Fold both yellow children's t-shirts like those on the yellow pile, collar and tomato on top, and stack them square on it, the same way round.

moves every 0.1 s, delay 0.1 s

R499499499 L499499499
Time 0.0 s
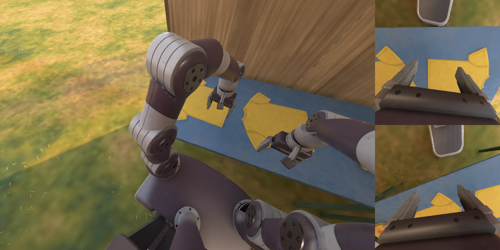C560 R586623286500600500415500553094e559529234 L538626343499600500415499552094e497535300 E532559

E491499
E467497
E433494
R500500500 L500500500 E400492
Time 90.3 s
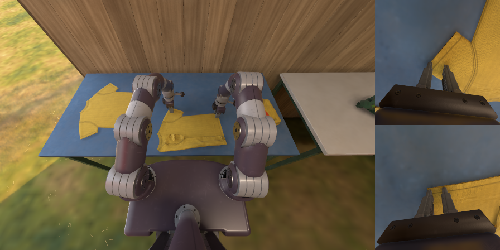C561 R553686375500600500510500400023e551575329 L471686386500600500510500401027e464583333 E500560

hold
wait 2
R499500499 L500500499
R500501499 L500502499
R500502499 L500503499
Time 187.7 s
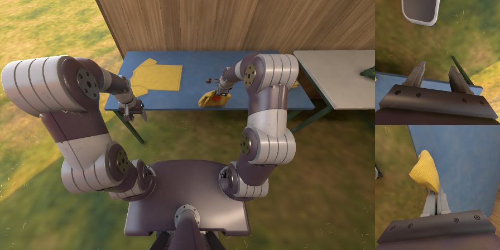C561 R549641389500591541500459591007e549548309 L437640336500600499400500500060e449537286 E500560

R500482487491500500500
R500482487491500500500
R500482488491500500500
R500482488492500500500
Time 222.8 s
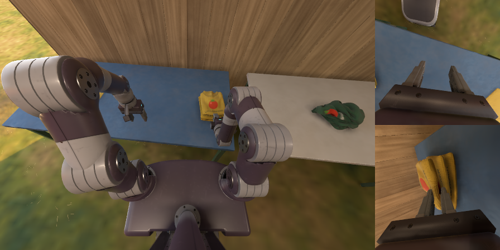C561 R547672363498542591501591458020e548580317 L437640337500600499400500500060e449537287 E500560

R500498489500500500503
R501493490499500500500
R500487491497500500504
R500485492495500499500
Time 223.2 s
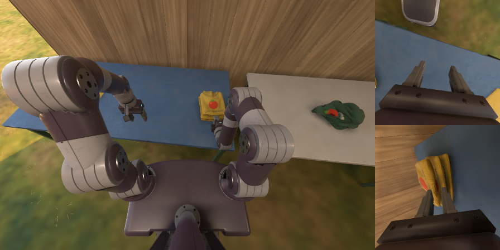C561 R547670360498543590501590457027e548576315 L437640337500600499400500500060e449537287 E500560

R500484492495500499503
R500485491496500500500
R500486492496500501500
R500491495
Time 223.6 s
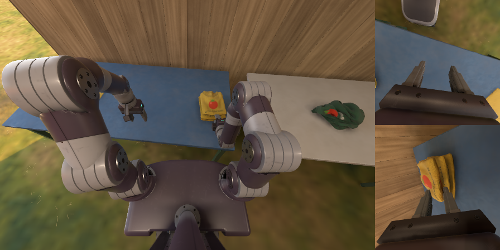C561 R547664356499549587501587451030e548566310 L437640337500600499400500500060e449537287 E500560

R500496498499500500500
hold
hold
R501496507495500500505
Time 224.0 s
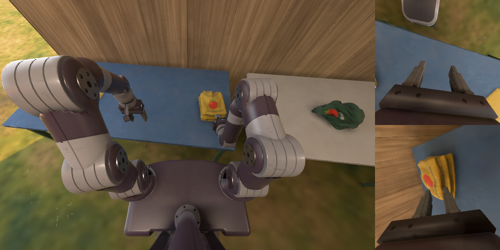C561 R547662356499551586501586449030e548564309 L437640337500600499400500500060e449537287 E500560

R500493513489500500510
R500491515486500500500
R500491515485500500505
R500491515485500500500
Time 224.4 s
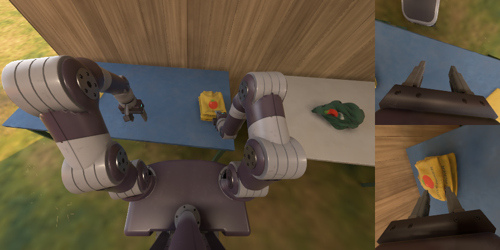C561 R547659362499566575501575434045e548554305 L437640337500600499400500500060e449537287 E500560

R500491515486500500505
R500491514486500500500
R500492515485500500504
R500496516485500499500
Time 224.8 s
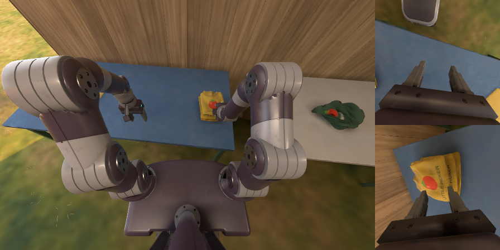C561 R547656368499579562501562421054e548548303 L437640337500600499400500500060e449537287 E500560

R499500518484500500503
R498502519484500500500
R500502519485500500504
R500502518485500500500
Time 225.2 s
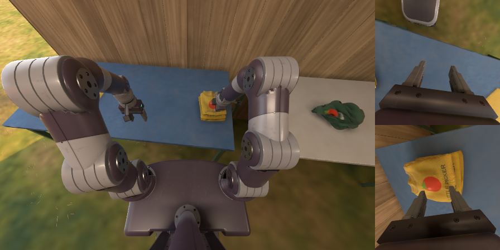C561 R547656377500591541502541409061e548550310 L437640337500600499400500500060e449537287 E500560

R500502518485500500504
R500502519484500500500
R500503519485500500500
R499507515488500500500
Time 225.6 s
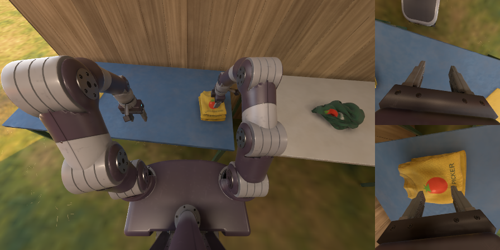C561 R547658387500599516502516401065e548559322 L437640337500600500400500500060e449537286 E500560

R500511512490500500500
R500513511491500500500
R500514511492500500500
R500514507
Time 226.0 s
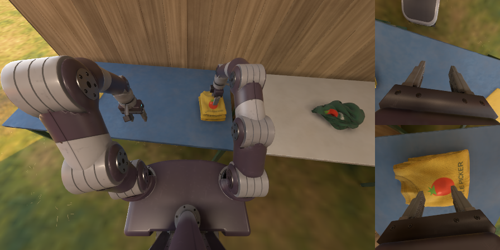C561 R547662391500600503502503400065e548572331 L437640336500600500400500500060e449537286 E500560

R500515501499500500500
R500514498
R500513499
R500508499
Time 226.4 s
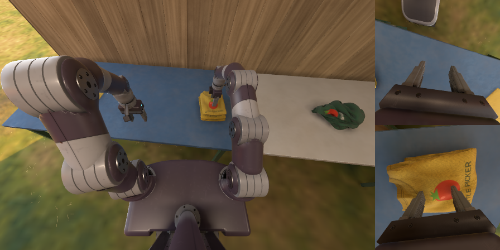C561 R546669393500600500502500400065e548577333 L437640336500600499400500500060e449537286 E500560

hold
hold
hold
hold
hold
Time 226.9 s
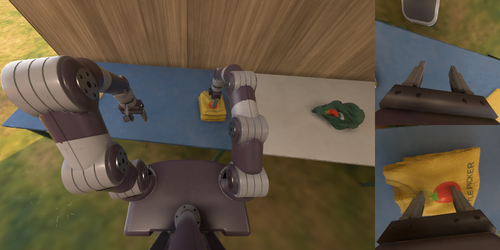C561 R546670393500600500502500400065e548577333 L437640336500600499400500500060e449537286 E500560

R500500499
R500502499
R500504499
R501505499
R501506499
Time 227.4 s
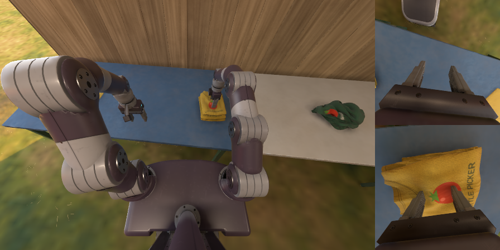C561 R547672393500600500502500400065e548578334 L437640336500600499400500500060e449537286 E500560

R500506499
R500506499
R500507499
R500499499
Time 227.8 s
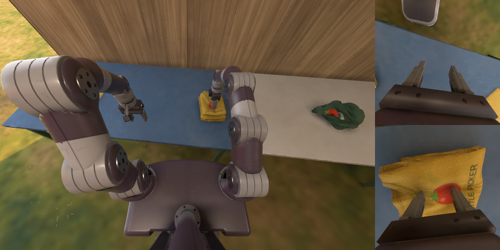C561 R547674393500600501502501400065e548579334 L437640337500600500400500500060e449537287 E500560

hold
hold
hold
hold
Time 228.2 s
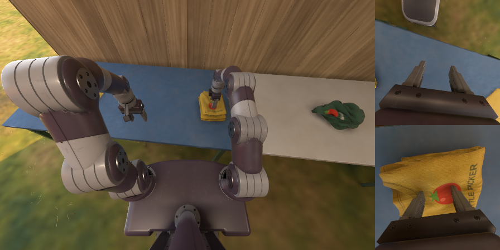C561 R547673393500600500502500400065e548579334 L437640336500600499400500500060e449537286 E500560

hold
R500494497
R500487497
R500484497
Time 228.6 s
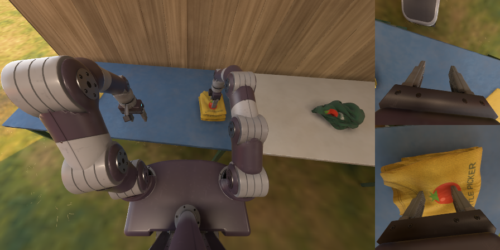C561 R546670392500600500502500400065e548577333 L437640336500600499400500500060e449537286 E500560

R500483497
R500483497
R500483496500500500495
R500482488
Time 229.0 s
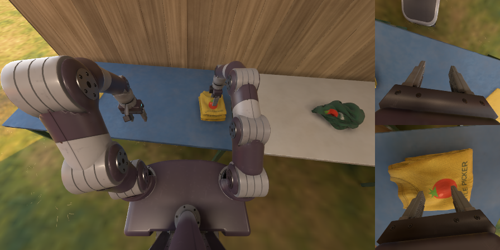C561 R546664391500600500502500400063e548572331 L437640336500600499400500500060e449537286 E500560

R501479480499500500492
R501477477
R500477477500500500495
R500478476
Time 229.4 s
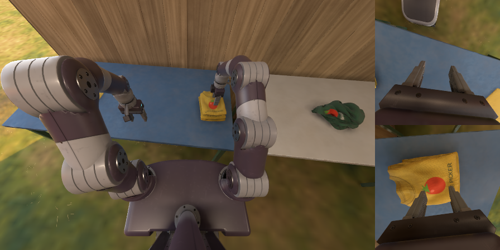C561 R547654383500600500502500400050e548561323 L437640336500600499400500500060e449537286 E500560

R501480476499499500496
R501487477
R501494478500500500495
R500497479
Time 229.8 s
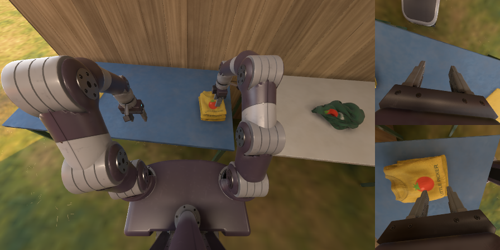C561 R547649373500600500502500400041e548552315 L437640337500600499400500500060e449537287 E500560

R500497479499500500496
R501498479
R501498479500500500495
R501498479
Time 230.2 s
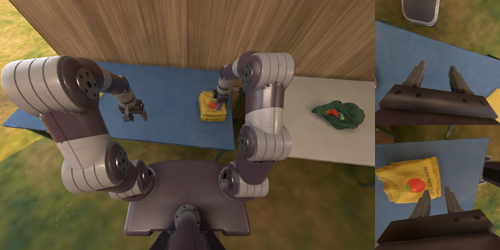C561 R547648364500600500502500400032e548548310 L437640337500600499400500500060e449537287 E500560

R500498480
R500498487
hold
hold
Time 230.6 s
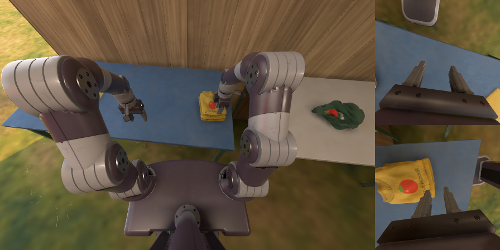C561 R547648359500600500502500400032e548545306 L437640337500600499400500500060e449537287 E500560

hold
hold
B500503500
B500507499
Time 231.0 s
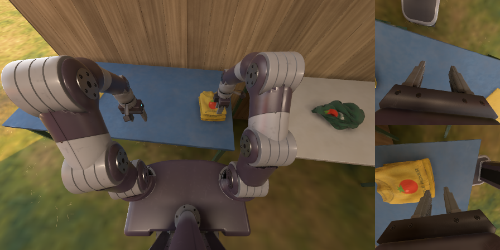C561 R547648359500600500502500400032e548546306 L437640337500600499400500500060e448537287 E500560

B500512499
B501517499
B501522499
B501527498
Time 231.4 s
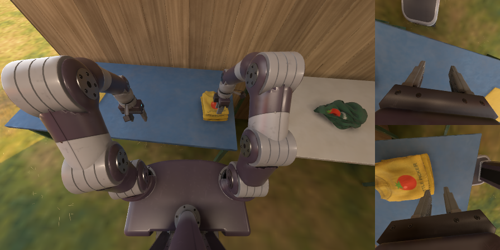C561 R547648359500600500502500400032e549546306 L437640337500600499400500500060e450537287 E500560

B500532497
B501537497
B501541497
B501545497
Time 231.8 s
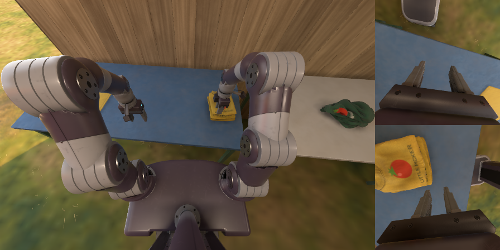C561 R547648359500600500502500400032e547546306 L437640337500600500400500500060e448537287 E500560

B501549497
B501553496
B501556496
B502559496
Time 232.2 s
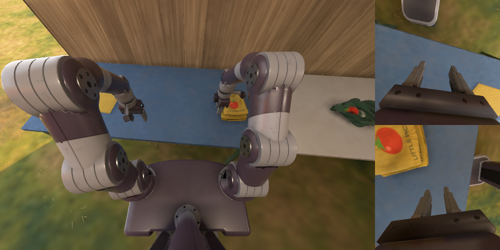C561 R547648359500600500502500400032e551546306 L437640337500600499400500500060e452537287 E500560

B502562495
B502565495
B501568495
B502570495
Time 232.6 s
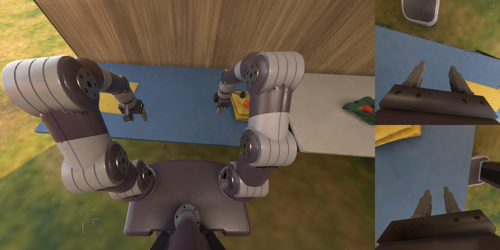C561 R547648359500600500502500400032e548546306 L437640337500600499400500500060e448537286 E500560

B502572495
B502573495
B502573495
B502574494
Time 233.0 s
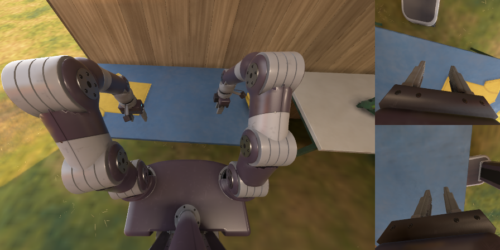C561 R547648359500600500502500400032e548546306 L437640337500600499400500500060e449537287 E500560

B502575494
B502575495
B502574495
B502574495
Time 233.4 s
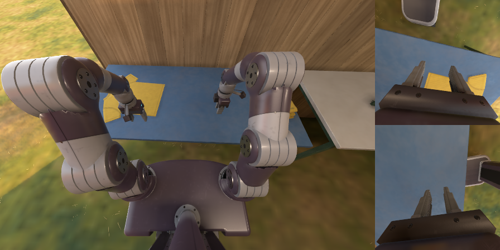C561 R547648359500600500502500400032e548546306 L437640337500600499400500500060e449537287 E500560

B502573494
B502571495
B501570495
B501568495
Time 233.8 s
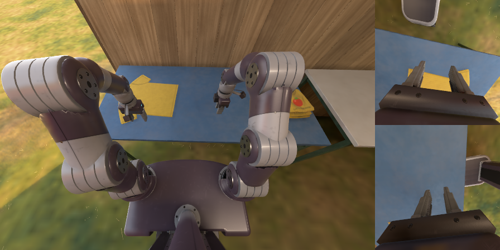C561 R547648359500600500502500400032e548546306 L437640337500600499400500500060e449537287 E500560

B502565495
B502563496
B501560496
B501556496
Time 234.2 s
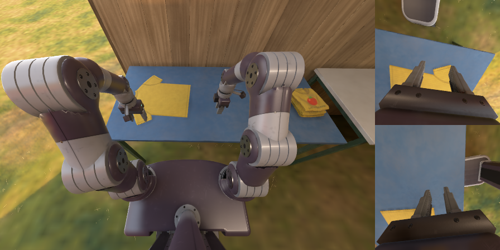C561 R547648359500600500502500400032e548546306 L437640337500600499400500500060e449537287 E500560

B502553496
B502550496
B501545496
B501541497
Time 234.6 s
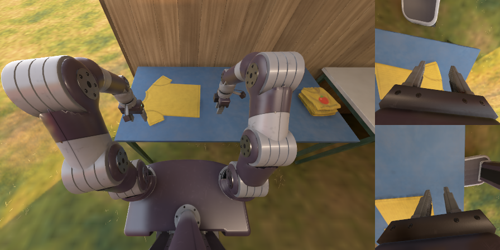C561 R547648359500600500502500400032e549546306 L437640337500600499400500500060e449537287 E500560

B501537498
B501532498
B500527498
B500523498
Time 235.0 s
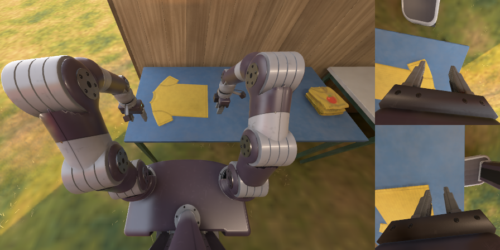C561 R547648359500600500502500400032e549546306 L437640337500600499400500500060e449537287 E500560

B500518498
B501513499
B501507500
hold
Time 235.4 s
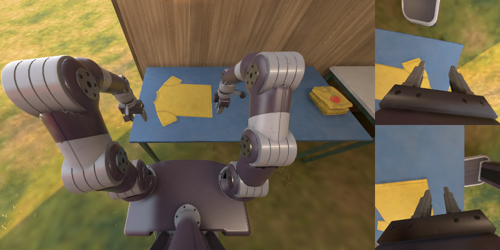C561 R547648359500600500502500400032e549546306 L437640337500600499400500500060e449537287 E500560

hold
hold
hold
hold
